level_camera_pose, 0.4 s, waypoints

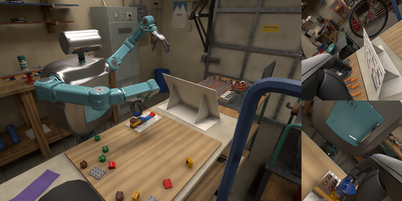R -80 553 927, 0 100 0, -76 0 65, 25, tips 16 26 124, 24 66 125, 5 66 125. L 67 250 1311, 0 100 0, -88 0 47, 96, tips 15 12 123, 21 -106 124, 4 -106 125. Base. Camera 657, 0 45 89, 100 -1 0
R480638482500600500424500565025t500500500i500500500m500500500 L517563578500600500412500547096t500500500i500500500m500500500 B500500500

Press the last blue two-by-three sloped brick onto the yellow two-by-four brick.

R480640482499600500422499563011t504536485i498483494m500481492
